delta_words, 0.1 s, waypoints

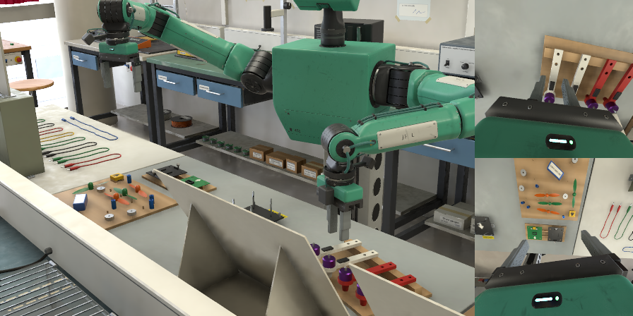R -339 354 1657, 0 100 0, -81 0 58, 110. L 203 606 1201, 0 100 0, 44 0 -90, 34. Base. Camera 680, -1 33 94, 100 4 0

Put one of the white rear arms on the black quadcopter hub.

R left 1 tipaway 0 L right 1 down 23 away 1 B500500500
